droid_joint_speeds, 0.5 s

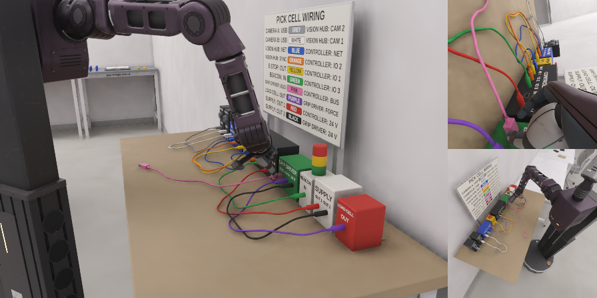R joints -6 93 -74 79 -111 -45 154, 262 -560 58, 43 -39 -81, 73 68 5, 12, tips 14 23 104, 13 57 106, 6 37 59, -8 35 52, -18 33 47. Torso joints 802. Base. Camera -616 -895 417, 84 46 -30, 48 -88 -2

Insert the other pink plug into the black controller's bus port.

[-0.05, 0.21, -0.11, 0.33, 0.22, -0.11, -0.22, 0.85, 0.000, 0.000, 0.000, -0.002, -0.002, 0.000, 0.000, 0.000, 0.002, 0.000, 0.000, 0.002, 0.000, 0.000, 0.002, 0.000, 0.000, 0.000, 0.000]
